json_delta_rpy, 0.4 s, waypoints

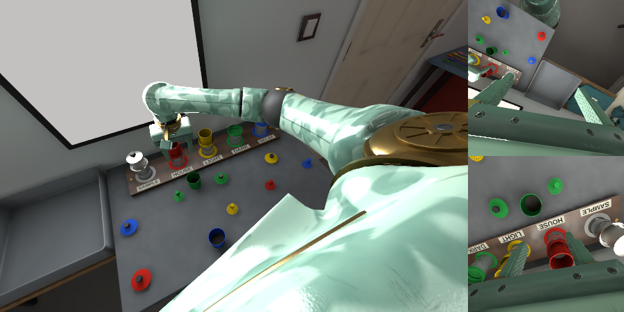R 513 -180 135, 1 0 -100, 36 93 1, 67. L 384 148 470, 0 0 -100, 0 100 0, 110. Base. Head -41 52. Camera 91 -50 631, 46 -41 -79, -66 -75 0

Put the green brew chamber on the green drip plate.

{"right": {"position": {"x": -61.7, "y": 2.3, "z": -58.0}, "rotation": {"roll": 0.0, "pitch": 0.7, "yaw": -5.9}}, "left": {"position": {"x": 0.3, "y": 0.1, "z": -0.1}}, "base": {"forward": -0.1, "left": 0.0, "turn_left": 0.0}, "head": {"pan": 0.2, "tilt": 0.0}}
